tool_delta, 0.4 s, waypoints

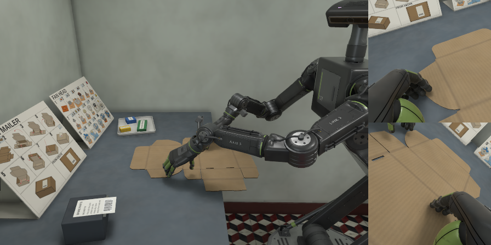R 151 585 1208, 3 100 -6, -98 2 -20, 96, tips 15 -12 123, 21 105 124, 4 106 126, -13 107 122, -28 105 102. L -24 568 977, 3 92 39, 100 -5 5, 70, tips 15 -5 125, 21 -89 125, 4 -90 126, -13 -90 122, -27 -92 108. Base. Camera 605, -1 36 93, 100 2 0

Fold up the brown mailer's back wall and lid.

R481474479507501504500t500500500i500499500m500501501r500500500l500500500 L501536475498496500526t500517499i500483499m500483500r500484500l499488494 B500500500
